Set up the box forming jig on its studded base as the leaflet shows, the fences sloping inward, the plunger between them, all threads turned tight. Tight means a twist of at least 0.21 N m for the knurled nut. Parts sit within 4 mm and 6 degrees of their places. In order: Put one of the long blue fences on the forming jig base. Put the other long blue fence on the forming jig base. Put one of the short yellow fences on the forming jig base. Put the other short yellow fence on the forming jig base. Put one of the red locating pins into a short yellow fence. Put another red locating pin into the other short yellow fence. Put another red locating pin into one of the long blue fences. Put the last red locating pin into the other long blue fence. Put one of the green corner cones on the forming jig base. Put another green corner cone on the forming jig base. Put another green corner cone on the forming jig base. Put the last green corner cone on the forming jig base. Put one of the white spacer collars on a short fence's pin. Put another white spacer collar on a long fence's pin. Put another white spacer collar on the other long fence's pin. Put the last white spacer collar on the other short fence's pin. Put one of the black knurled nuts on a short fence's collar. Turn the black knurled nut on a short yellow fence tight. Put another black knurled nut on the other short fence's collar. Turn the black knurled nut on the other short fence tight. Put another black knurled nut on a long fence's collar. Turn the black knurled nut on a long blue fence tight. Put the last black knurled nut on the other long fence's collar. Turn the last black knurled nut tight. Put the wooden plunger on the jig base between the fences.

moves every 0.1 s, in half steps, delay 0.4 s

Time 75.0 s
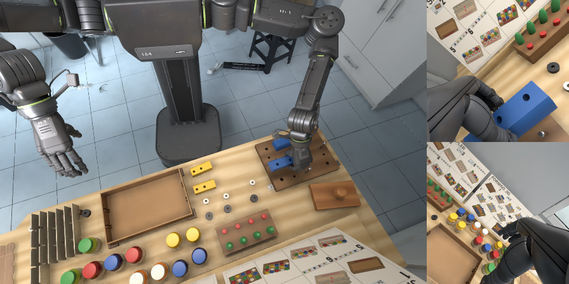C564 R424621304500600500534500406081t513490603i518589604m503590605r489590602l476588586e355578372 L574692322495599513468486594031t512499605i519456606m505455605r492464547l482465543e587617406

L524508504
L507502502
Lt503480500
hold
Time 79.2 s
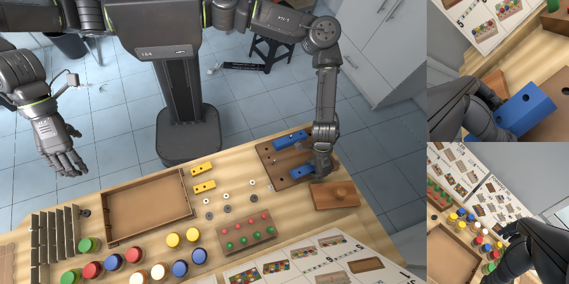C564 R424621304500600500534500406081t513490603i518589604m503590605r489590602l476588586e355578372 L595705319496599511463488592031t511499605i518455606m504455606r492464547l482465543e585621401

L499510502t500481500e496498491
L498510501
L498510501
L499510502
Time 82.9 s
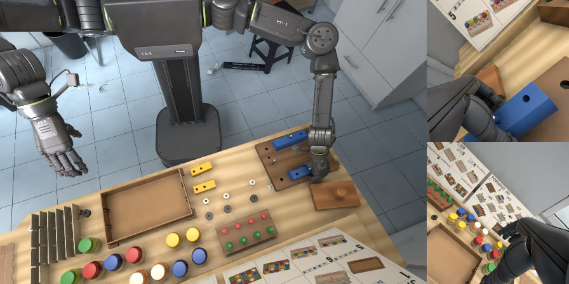C564 R424621304500600500534500406081t513490603i518589604m503590605r489590602l476588586e355578372 L595711319496599511463488592040t511504604i518452606m505451606r492464548l482465543e584623398

L494468500t500495500l501501502
L471454499498502501500t500496500
L441448497496502499500t500496500r500500502l500500501
L409458493t500496500
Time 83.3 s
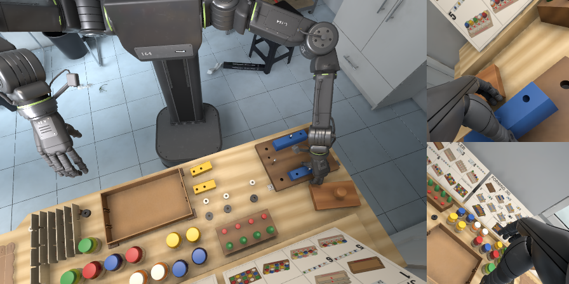C564 R424621304500600500534500406081t513490603i518589604m503590605r489590602l476588586e355578372 L595711319496599511463488592063t512507604i519431606m505431606r492466551l482467547e584623398

L388472490496502499500t500495500l500500501
L375490489496502499500t500496500r500500501
L369500491496502499500t500496500l500499501e486506462
L369506491496502499500t500495500e482508455
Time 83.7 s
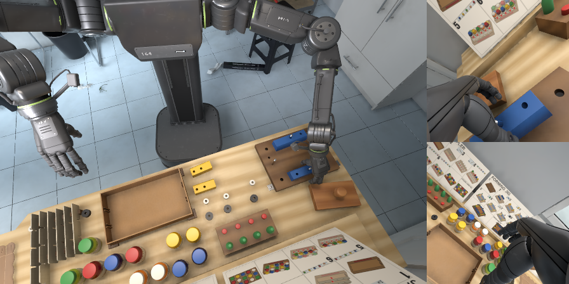C564 R424621304500600500534500406081t513490603i518589604m503590605r489590602l476588586e355578372 L591705319497599510464489593059t513501605i519429606m506430605r492466553l482468549e585620401

L369506491e475512444
L371506490496502501500e470516440
L371506488496502501500
L371508490496502499500
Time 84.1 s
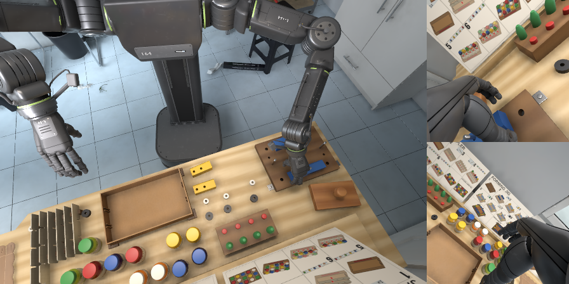C564 R424621304500600500534500406081t513490603i518589604m503590605r489590602l476588586e355578372 L570702317498600507464492593054t513496605i519429606m506430605r492466555l482468550e584620399

L371508490
L371508490498502499500e443524426
L371506490496502499500e435524424
L371506490496502499500e429524427
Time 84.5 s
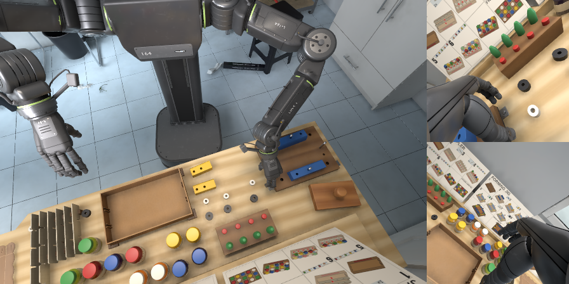C564 R424621304500600500534500406081t513490603i518589604m503590605r489590602l476588586e355578372 L547703314498600505465495594050t513492605i519429606m506430605r492466555l482467550e579623389

L371506490496502499500e422530431
L378506491e422526438
L388506492496502499500e421522444
L410506495e433520457
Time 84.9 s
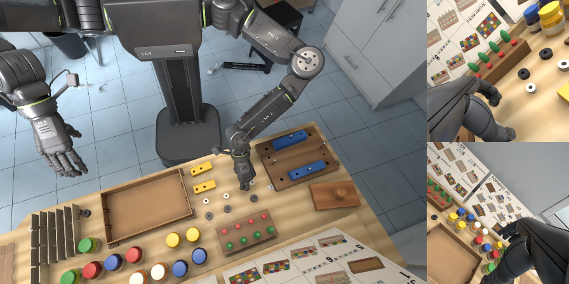C564 R424621304500600500534500406081t513490603i518589604m503590605r489590602l476588586e355578372 L524705312499600503466497594050t513492605i519429606m506430605r492466555l482467550e570627376

L431504495
L458500498498502501500
hold
hold
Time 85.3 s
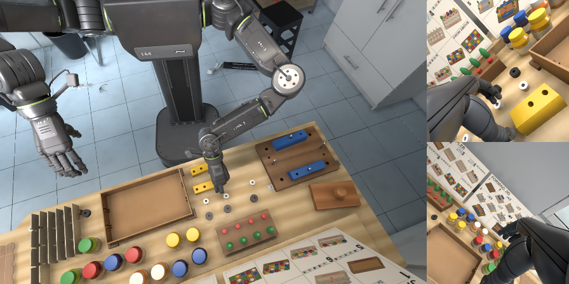C564 R424621304500600500534500406081t513490603i518589604m503590605r489590602l476588586e355578372 L502706310500600501467499594050t513492605i519429606m506430605r492466555l482467550e556632364

hold
hold
hold
hold
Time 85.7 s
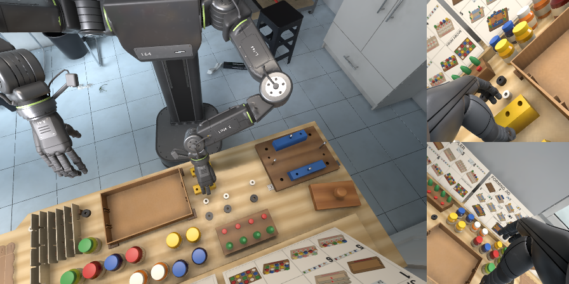C564 R424621304500600500534500406081t513490603i518589604m503590605r489590602l476588586e355578372 L492707309500600500468500595050t513492605i519429606m506430605r492466555l482467550e549634361

L502500501
L504500501
hold
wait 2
L502512501
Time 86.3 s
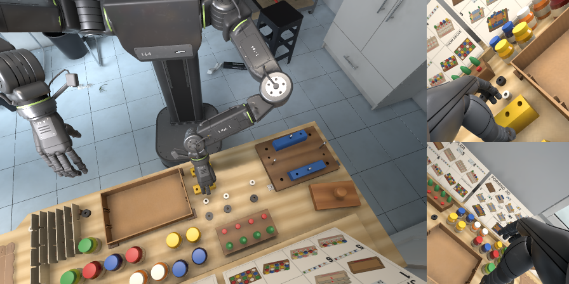C564 R424621304500600500534500406081t513490603i518589604m503590605r489590602l476588586e355578372 L492707309500600500468500595050t513492605i519429606m506430605r492466555l482467550e549634361

L502528501
L502542501
L502548501500498500500
L501542502
L501532502
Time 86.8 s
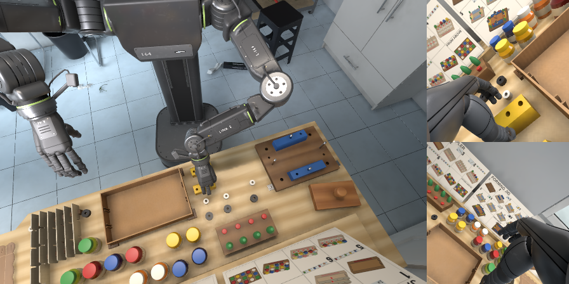C564 R424621304500600500534500406081t513490603i518589604m503590605r489590602l476588586e355578372 L493707309500600500468500595050t513492605i519429606m506430605r492466555l482467550e550634361

L501518502
L501508502
hold
hold
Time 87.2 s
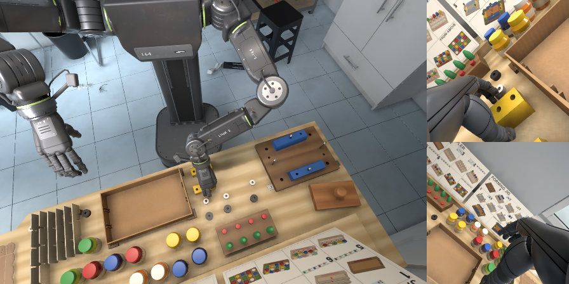C564 R424621304500600500534500406081t513490603i518589604m503590605r489590602l476588586e355578372 L493715309500600500467500595050t513492605i519429606m506430605r492466555l482467550e548639361

hold
Lt500496500i501504500m500505501
hold
Lt500496500i500504500m500505500
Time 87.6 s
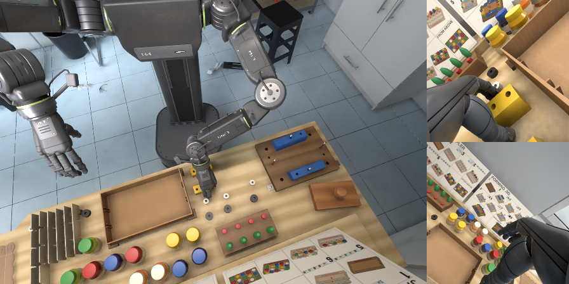C564 R424621304500600500534500406081t513490603i518589604m503590605r489590602l476588586e355578372 L493718309500600500467500594050t513492605i519429606m506430605r492466555l482467550e547641362

Lt500496500i500505500m500506500
Lt500496500i500505500m500506500
Lt500496500i500506500m500505500
Lt500499500i500506500m500501500
Lt500501500i500507500
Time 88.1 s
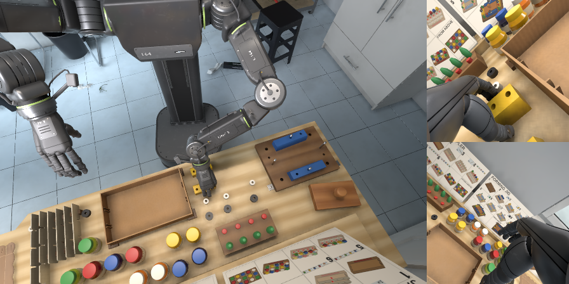C564 R424621304500600500534500406081t513490603i518589604m503590605r489590602l476588586e355578372 L493718309500600500467500595041t513488605i520433606m506435605r492466555l482467550e547641362

Lt500495499i500503499m500504499
Lt501485497i499505498m500507497r500500498l500500498
Lt502478495i499507498m499509497
Lt502478495i499509498m499509497r500500497l501500498
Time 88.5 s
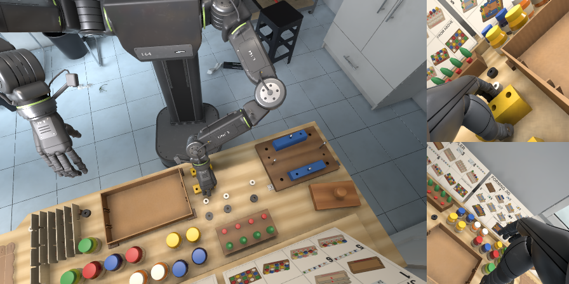C564 R424621304500600500534500406081t513490603i518589604m503590605r489590602l476588586e355578372 L493718309500600500467500594035t513487605i520439606m506439606r492466555l482467550e547641362

Li499510498m499510497l501500498
L501496502r500500498e497492497
L502486501500502500500r499500498l500500498
L505474503500506500500m500510497r499500498l500500498
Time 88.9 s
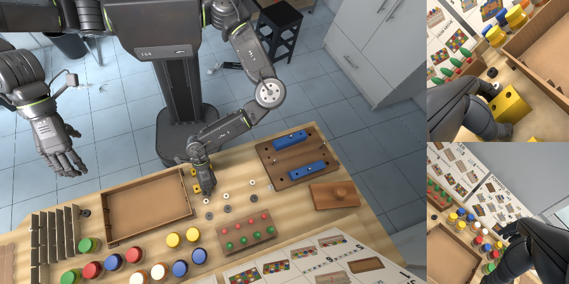C564 R424621304500600500534500406081t513490603i518589604m503590605r489590602l476588586e355578372 L493718309500600500467500594032t513485604i520440605m505440605r492466553l482467549e547641362

L520464507500514500500
L543460516500524500500r500499498l500500498
L566460522500538500500
L580462529501556502500e596444558
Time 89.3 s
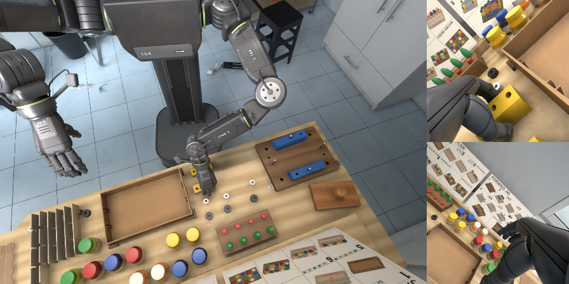C564 R424621304500600500534500406081t513490603i518589604m503590605r489590602l476588586e355578372 L493717309500600500468500595032t513485604i520440605m505440605r492466551l482467546e547639361

L593464532501568502500r500499498l500499499e602434573
L607464536501572502500e599430586
L616466540500572500500
L621466543502572499500e574430592
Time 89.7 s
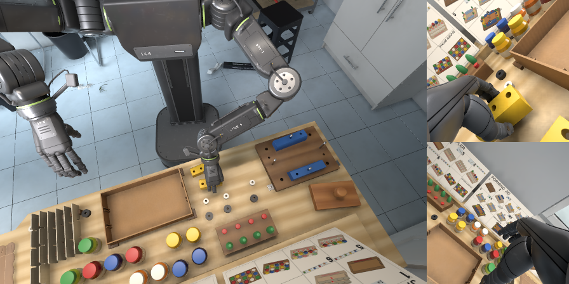C564 R424621304500600500534500406081t513490603i518589604m503590605r489590602l476588586e355578372 L501710311500600500485500599032t513485604i520440605m505440605r492465549l482467544e556634365

Re503498497 L611468539502566501500e551434576
Re503498497 L592470530501556502500e532442552
Re503500497 L578474521499546502500e520458538
L573476518498540501500e523490548
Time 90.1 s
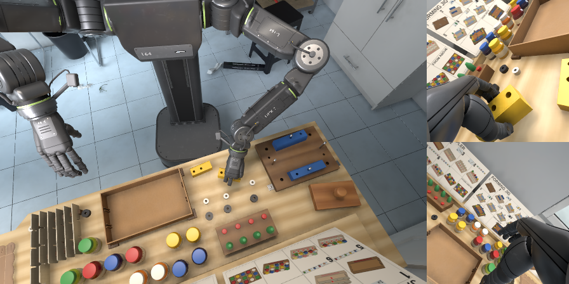C564 R424621304500600500534500406081t513490603i518589604m503590605r489590602l476588586e355578372 L520704318501600500529500596032t513485604i520440605m505440605r492465547l482466543e574622380

L580476523500548500500
L591474530500560500500
L592474534501568502500
L582476530499570504500
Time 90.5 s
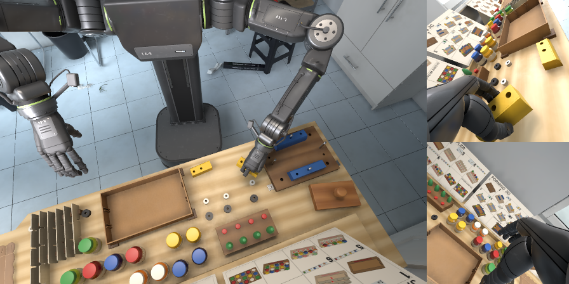C564 R424621304500600500534500406081t513490603i518589604m503590605r489590602l476588586e355578372 L536700323500600501559500581032t513485604i520440605m505441605r492465547l482466543e581612392

L571488525499558502500
L561500521501542502500t500479496r500499500l500499499
L541506516500524500500
L521504509
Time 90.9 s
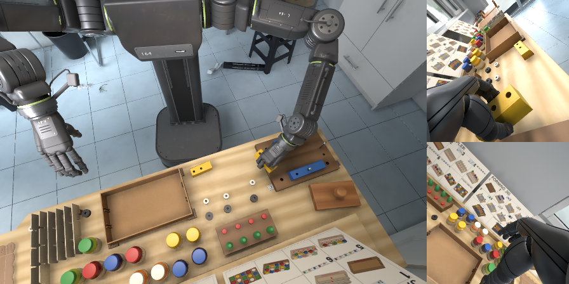C564 R424621305500600500534500406081t513490603i518589604m503590605r489590602l476588586e355578372 L552696328501600500584499555032t513485604i520440605m505441605r492465547l482466543e586616402

hold
hold
hold
hold
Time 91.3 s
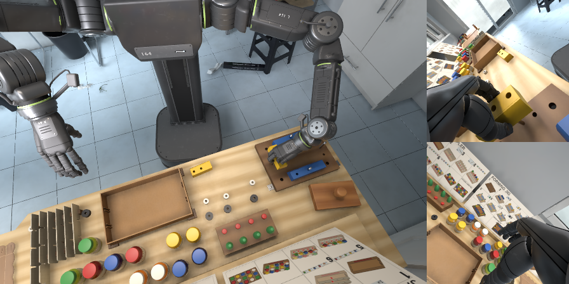C564 R424621304500600500534500406081t513490603i518589604m503590605r489590602l476588586e355578372 L562695331499600500594501533032t512485605i520441605m505440605r492464547l481465542e586618402

hold
Lt502479495
L497498503
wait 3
L498500501
L499502502499498498500
L499504502
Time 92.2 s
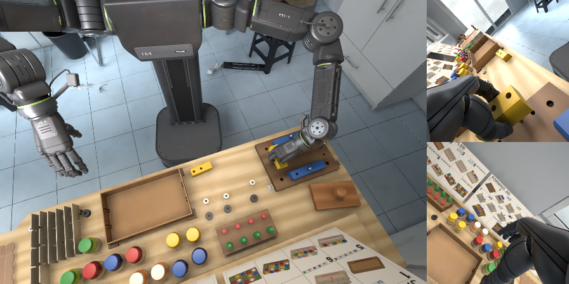C564 R424621304500600500534500406081t513490603i518589604m503590605r489590602l476588586e355578372 L562696332499600500595501532032t512485605i520441605m505440605r492464547l481465542e586618402

L499508502
L499510502
L499512502
L499512502
L498512501
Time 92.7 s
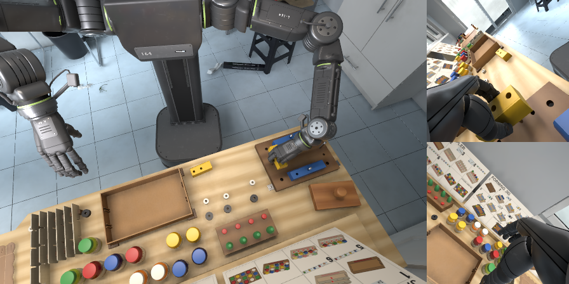C564 R424621304500600500534500406081t513490603i518589604m503590605r489590602l476588586e355578372 L562696331500600500594500533032t512485605i520441605m505440605r492464547l481465542e586618402

L498510501
L499510502
L499510502
L499512502t503479495
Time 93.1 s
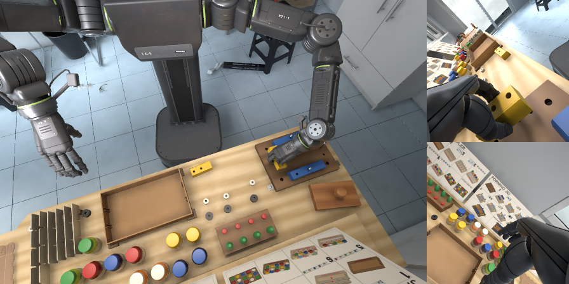C564 R424621304500600500534500406081t513490603i518589604m503590605r489590602l476588586e355578372 L562699332500600500594500533032t512485605i520441605m505440605r492464547l481465542e585619402

L498512501
L499512502
L499510502
L498510501
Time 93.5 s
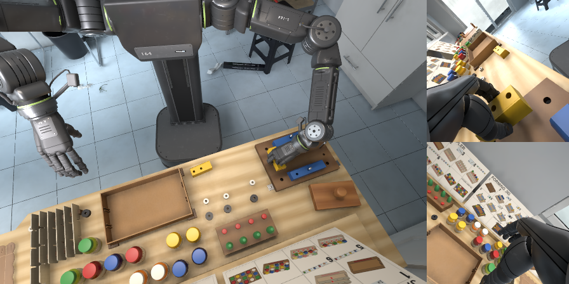C564 R424621304500600500534500406081t513490603i518589604m503590605r489590602l476588586e355578372 L562701332500600500594500533032t512485605i520441605m505440605r492464547l481465542e585620401

L498510501
L498512501
L499512502e496498491
L501512502
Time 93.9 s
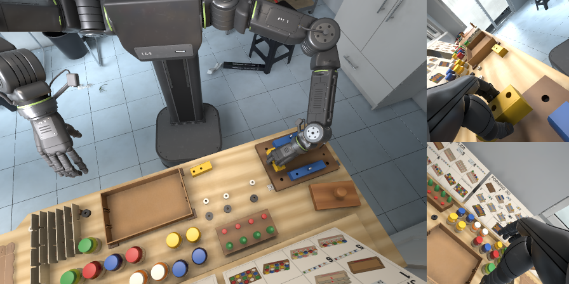C564 R424621304500600500534500406081t513490603i518589604m503590605r489590602l476588586e355578372 L562704332500600500594500533032t513485605i520440605m505440605r492464547l481465542e585621400

L501510502
L501512502
L499510502
L498510501
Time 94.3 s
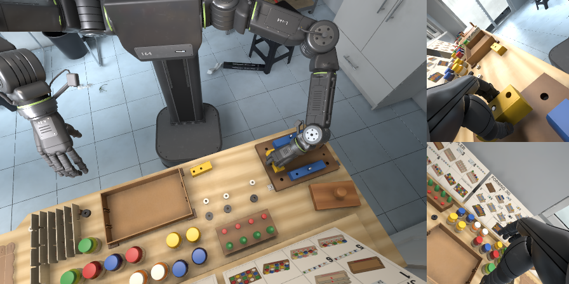C564 R424621304500600500534500406081t513490603i518589604m503590605r489590602l476588586e355578372 L562706332500600500594500533032t514485605i520440605m505440605r492464547l481465542e584622399

L498510501499500498500
L498512501
L499510502
L499508502
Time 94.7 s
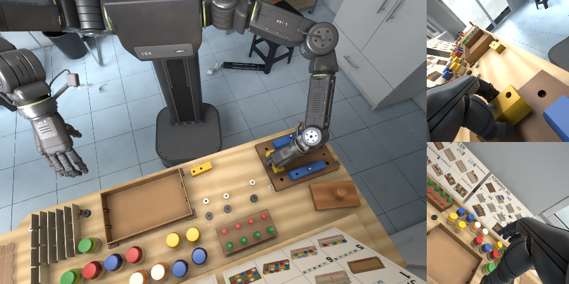C564 R424621304500600500534500406081t513490603i518589604m503590605r489590602l476588586e355577372 L563709332500600500594500533032t514485605i520440605m505440605r492464547l481465542e583623398

L499506502
L499506502
L499506502t500479495i498510497
L499504502
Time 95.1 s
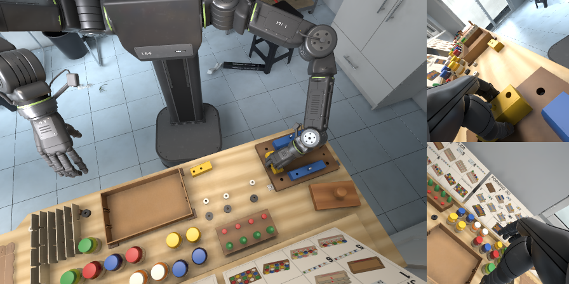C564 R424621304500600500534500406081t513490603i518589604m503590605r489590602l476588586e355577372 L562711331501600500594499533032t514485605i520440605m505440605r492464547l481465542e583624397

L499504502
hold
hold
L500498500
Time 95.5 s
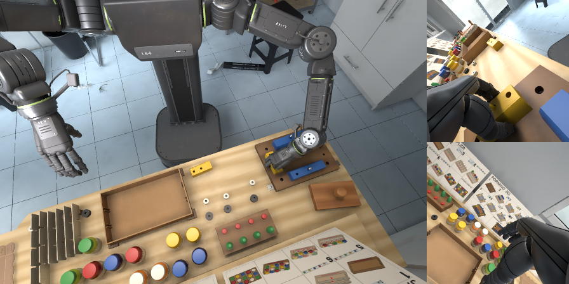C564 R424621304500600500534500406081t513490603i518589604m503590605r489590602l476588586e355577372 L562712332501600500594499533032t513485605i520440605m505440605r492464547l481465542e583625396

hold
hold
L499500502
hold
L499498502
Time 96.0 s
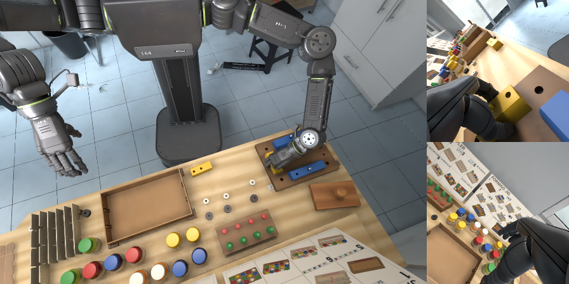C564 R424621305500600500534500406081t513490603i518589604m503590605r489590602l476588586e355577372 L562712332501600500594499533032t513485605i519440605m505440605r492464547l481465542e583625396

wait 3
R510516508 Lt500487498i500506499m500506499
R526534512 Lt500498500i500501500m500501500
R544558518500498500500 Lt500501500i500499500m500499500
R557574522 Lt500501500i500499500m500499500
R565588527e539504459 Lt500501500i500498500m500498500
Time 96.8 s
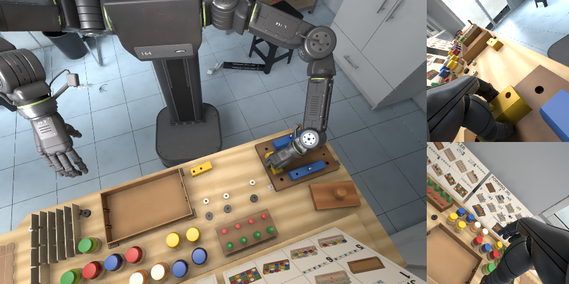C564 R424621304500600500534500406081t513490603i518589604m503590605r489590602l476588586e355577372 L562712331501600500594499533032t513485605i519440605m505440605r492464547l481465542e583625396

R570596529500498500500e548506452 Lt500502500i500497500m500498500
R572598531e556514446 Lt500506500i500493500m500492500r500501502l500501502
R574598530499496498500e562522443 Li500493500m500492500r500502503
R574598528 Lt500503500i500494500r500502506l501502505
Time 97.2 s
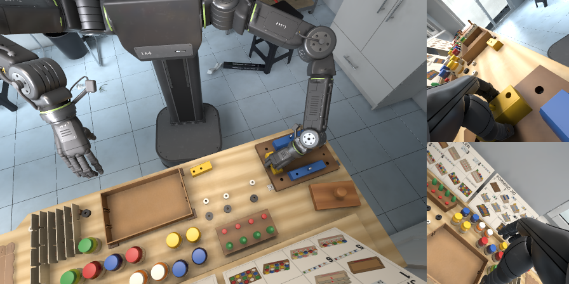C564 R431630307500600501534501406081t513490603i518589604m503590605r489590602l476588586e358578368 L562712332501600500594499533036t513487605i519439605m505439606r492464547l481465542e583625396

R574598528 L498496501l501501503
R572598531499498498500 L499482502
R572598531 L499462502r500500502l500500501
R572598531499496498500e582562450 L499434502r500500502l500500501
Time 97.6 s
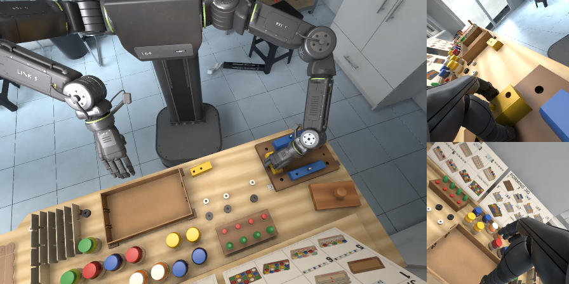C564 R444647312499600501536501407081t513490603i518589604m503590605r489590602l476588586e368580359 L562712331501600500594499533047t513492605i520432605m505432606r492465549l481466544e583625396

R572598529e583566456 L499414502l500500501
R572600529e585574461 L499412502l500500501
R574598528498498501500e589580469 L499424502l500500501
R574598528e581596477 L498450501l500500501
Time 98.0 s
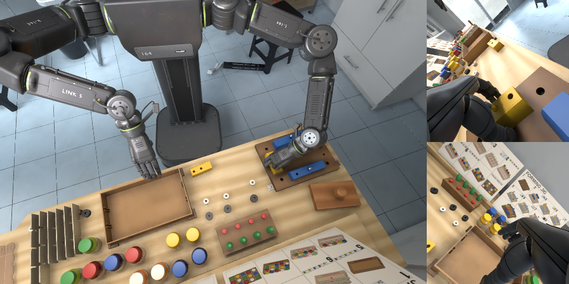C564 R458665316500600501537501407081t513490603i518589604m503590605r489590602l476588586e381588348 L562710332501600500594499533050t513492605i520429605m505430606r492466554l482467547e583623397

R573598526498498499500e562620486 Ll500500501e501498502
R567592526498498499500e549634498
R560584524e541628508
R546568519e534596512 Ll501500501
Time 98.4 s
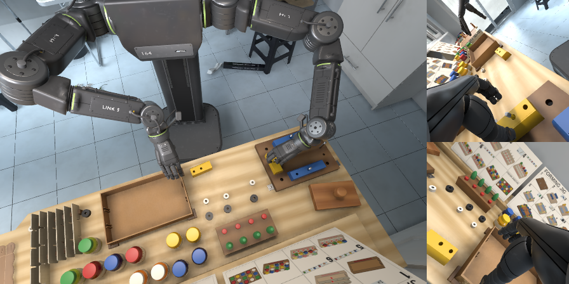C564 R471683322500600501538501408081t513490603i518589604m503590605r489590602l476588586e396601341 L563695332501600499594499533050t513492605i520429605m505430606r492466555l482467548e586618403

R535550514499498498500
R519528508
hold
R501502502
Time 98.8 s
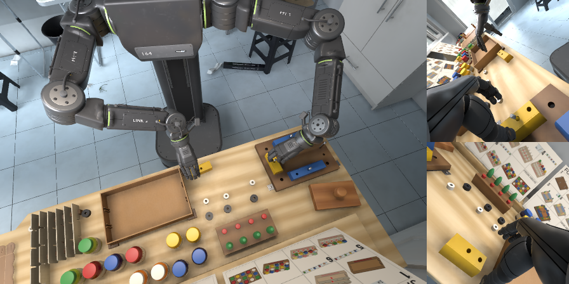C564 R484700326499600501540501408081t513490603i518589604m503590605r489590602l476588586e407622340 L563693331501600500594499533050t513492605i520429605m505430606r492466555l482467549e586617404

hold
hold
hold
hold
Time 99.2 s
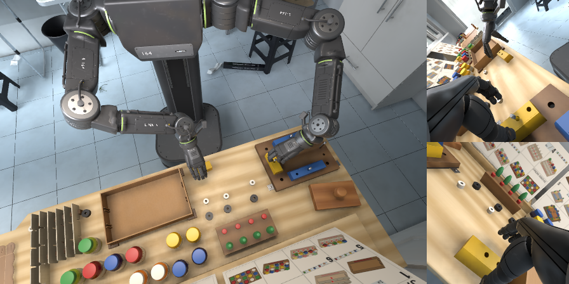C564 R489707328500600501540501409081t513490603i518589604m503590605r489590602l476588586e411630341 L563693332501600500594499533050t513492605i520429605m505430606r492466555l482467550e586617404

R494498500
hold
hold
hold
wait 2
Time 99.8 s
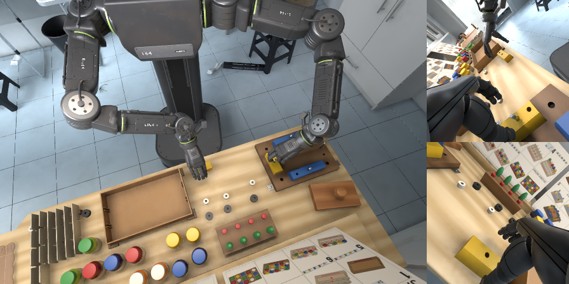C564 R489707328500600500540500409081t513490603i518589604m503590605r489590602l476588586e410630341 L563693332501600500594499533050t513492605i520429605m505430606r492466555l482467550e586617404

Ri501500500r500493501l500499501
R499500502m501500500r500468497l501483506
Ri502500500m502500500r501447475l505456499
Rr502455458l506448476
Rr501478462l504466460
hold
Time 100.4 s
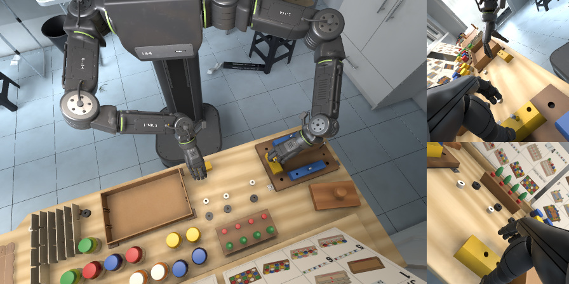C564 R488707328500600500540500409081t513490603i518589604m503590605r489585603l476587586e410630341 L563693332501600500594499533050t513492605i520429605m505430606r492466555l482467550e586617404

Rl500500487
Rr501500498l500500496
R499502502t500505501i500492501m500494500r500501496l500500497
R499506502t500511501i500486501m500489500
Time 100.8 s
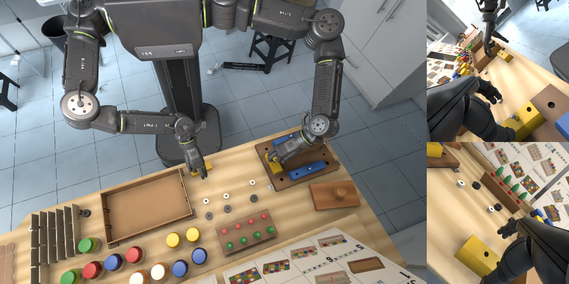C564 R488707328500600500540500409081t513489603i520589604m505590605r491533562l482532559e410630341 L563693332501600500594499533050t513492605i520429605m505430606r492466555l482467550e586617404

R499512502t500512501i500487500m500488500r500500498
R499514502t500512500i500490500m500488500
R499512502t500505500i500495500m500495500
R499510502t500505500i500497500m500495500
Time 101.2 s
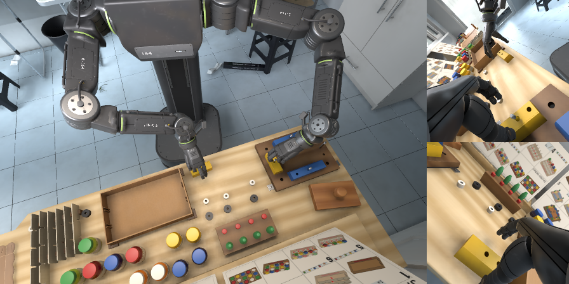C564 R488707328500600500540500409080t513492604i520584605m505586605r492534557l482533551e410630341 L563693332501600500594499533050t513492605i520429605m505430606r492466555l482467550e586617404

R499518502t500505500i500497500m500498500
R499532502t501517499i500492500m500492499r500500498l501500499e501536510
R499540502t500503500i500498500m500498500r500500499l501500500e500546515
R498536501t500497500i500503500
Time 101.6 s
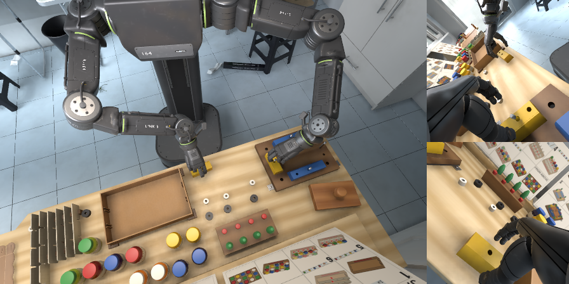C564 R488710328500600501540500409055t513505604i520571605m505574605r492534556l482533550e411632342 L563693332501600500594499533050t513492605i520429605m505430606r492466555l482467550e586617404

R498526501r500500501l500500501
hold
R499504502
hold
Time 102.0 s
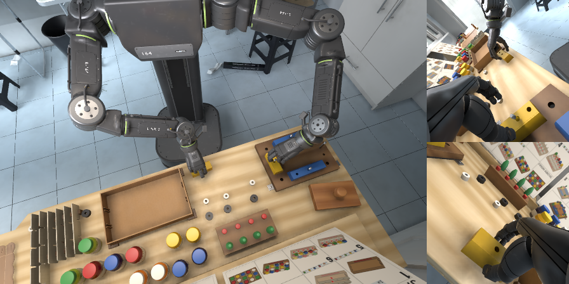C564 R489715328500600501541501409041t513514604i520567605m505569605r492534555l483533549e411637343 L563693331501600500594499533050t513492605i520429605m505430606r492466555l482467550e586617404

hold
Rt500506500i500495500m500495500
hold
Ri500495500m500495500
Rt500504500i500495500m500495500
Rt500504500i500495500m500495500
